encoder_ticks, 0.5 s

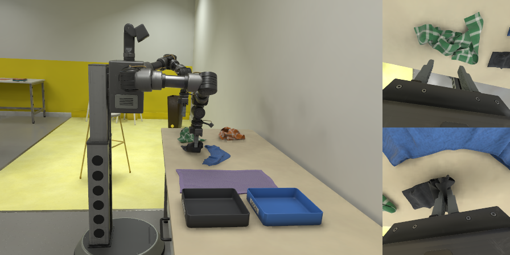R joints 92 7 -117 103 -58 -5 1, 447 -39 873, 0 11 -99, 5 -99 -11, 8. L joints 112 50 -119 129 -72 3 -14, 412 330 993, 0 0 -100, 0 -100 0, 60. Torso joints 780. Base. Camera 139 -1819 1385, 15 96 -22, 99 -14 5
3090,2128,720,3224,1392,1993,2065,8,3317,2622,695,3517,1226,2081,1886,60,780,0,0,2048

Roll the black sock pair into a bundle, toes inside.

3129,1989,708,3163,1320,2059,2074,5,3316,2621,695,3516,1226,2081,1886,60,781,0,0,2048
